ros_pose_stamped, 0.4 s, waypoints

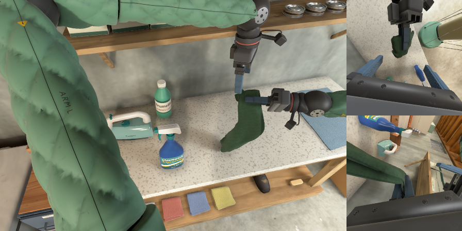R 613 -93 315, 35 93 -13, -45 29 85, 5. L 626 -56 404, -7 -11 -99, -83 55 -1, 110. Base. Camera 124 222 804, 68 -6 -73, -11 -99 -2
right_pose: {position: {x: 0.6129, y: -0.0928, z: 0.3155}, orientation: {x: -0.069, y: 0.750, z: 0.591, w: 0.290}}
right_gripper: {position: 0.0053}
left_pose: {position: {x: 0.6257, y: -0.0559, z: 0.4038}, orientation: {x: 0.473, y: -0.879, z: 0.034, w: 0.057}}
left_gripper: {position: 0.1100}
base: {forward: 0.0000, left: 0.0000, turn_left: 0.000}

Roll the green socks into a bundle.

right_pose: {position: {x: 0.6131, y: -0.0919, z: 0.3165}, orientation: {x: 0.261, y: 0.710, z: 0.654, w: 0.006}}
right_gripper: {position: 0.0000}
left_pose: {position: {x: 0.6248, y: -0.0550, z: 0.4035}, orientation: {x: 0.338, y: -0.939, z: 0.025, w: 0.053}}
